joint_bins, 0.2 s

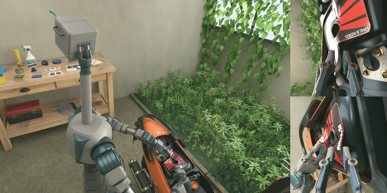R joints 21 33 -18 86 -88 58 22, 545 -181 181, 38 81 -45, -19 -41 -89, 17. L joints 43 22 -64 96 -158 46 -54, 565 -41 190, 60 -52 -61, -55 28 -79, 17. Torso joints 299. Base. Camera -150 -883 1332, 43 74 -51, 87 -48 4

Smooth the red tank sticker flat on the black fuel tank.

130 125 125 127 125 126 130 46 129 124 127 120 128 124 126 45 128 128 128 128
